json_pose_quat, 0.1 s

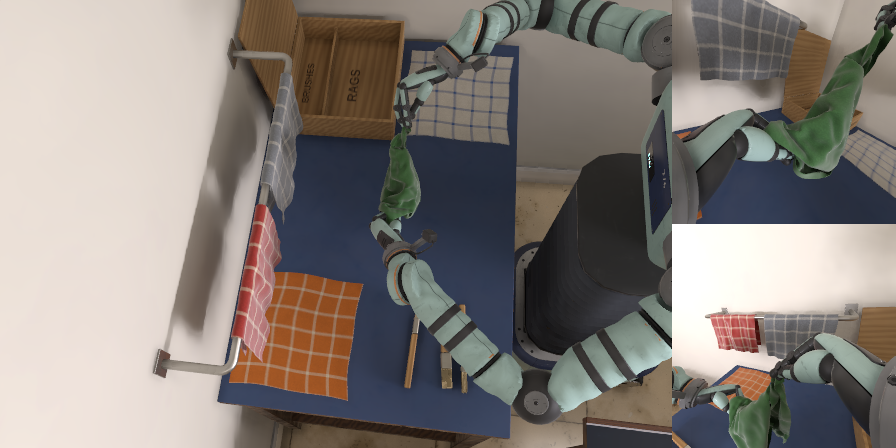R 550 -68 340, 10 79 -60, 99 0 16, 0, tips 14 46 103, 19 40 105, 6 46 109. L 564 49 176, -28 -77 -57, -94 33 1, 0, tips 12 -39 105, 20 -41 105, 3 -35 104. Base. Camera 519 560 1364, 13 -37 -92, -99 -12 -9
{"right": {"position": [0.550, -0.068, 0.340], "rotation": [0.260, -0.606, -0.658, -0.363], "gripper": 0.000, "thumb": [0.014, 0.046, 0.103], "index": [0.019, 0.040, 0.105], "middle": [0.006, 0.046, 0.109]}, "left": {"position": [0.564, 0.049, 0.176], "rotation": [0.380, 0.514, -0.722, 0.265], "gripper": 0.000, "thumb": [0.012, -0.039, 0.105], "index": [0.020, -0.041, 0.105], "middle": [0.003, -0.035, 0.104]}, "base": [0.000, 0.000, 0.000]}

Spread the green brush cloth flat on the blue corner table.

{"right": {"position": [0.551, -0.073, 0.330], "rotation": [0.252, -0.616, -0.662, -0.343], "thumb": [0.015, 0.061, 0.095], "index": [0.016, 0.027, 0.098], "middle": [0.005, 0.032, 0.101]}, "left": {"position": [0.562, 0.060, 0.193], "rotation": [0.354, 0.537, -0.720, 0.259], "thumb": [0.015, -0.059, 0.097], "index": [0.016, -0.027, 0.099], "middle": [0.004, -0.032, 0.102]}}
